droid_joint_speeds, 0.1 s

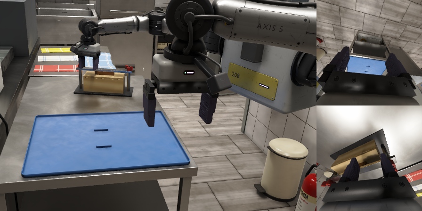R joints 100 92 -104 83 -90 86 -51, 370 -695 983, 0 0 -100, 66 -75 0, 56. L joints 118 39 -109 80 112 -93 110, 592 270 1179, 1 -2 -100, 95 -31 1, 94. Torso joints 324. Base. Camera 922 684 1415, -52 -76 -39, -84 55 6

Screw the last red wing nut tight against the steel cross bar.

[-0.07, -0.30, 0.02, -0.44, 0.09, -0.03, -0.15, 0.41, 0.00, 0.00, 0.00, -0.01, 0.00, 0.00, -0.01, 0.00, 0.000, 0.000, 0.000, 0.00]
